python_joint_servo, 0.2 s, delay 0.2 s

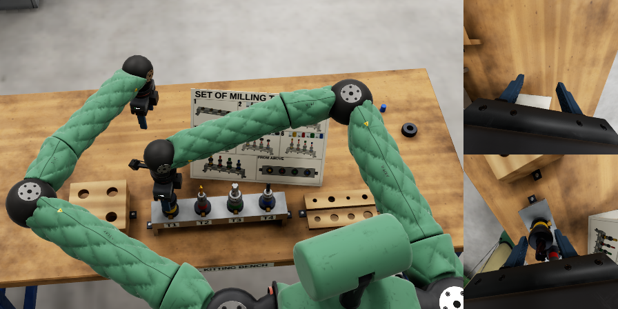R joints 106 -13 -96 93 -76 80 22, 500 408 954, 0 -1 -100, 99 -14 0, 54. L joints 110 61 -111 95 -81 85 108, 803 477 952, 0 0 -100, 97 -23 0, 65. Torso joints 566. Base. Camera -387 272 2426, 57 -3 -82, -5 -100 0
right.servo_j([1.842, -0.226, -1.683, 1.625, -1.324, 1.390, 0.385])
right.gripper.move(0.054)
left.servo_j([1.917, 1.071, -1.937, 1.657, -1.421, 1.488, 1.888])
left.gripper.move(0.065)
torso.move(0.566)
base.move(0.000, 0.000, 0.000)

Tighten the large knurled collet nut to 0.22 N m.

right.servo_j([1.841, -0.223, -1.683, 1.629, -1.327, 1.384, 0.386])
right.gripper.move(0.014)
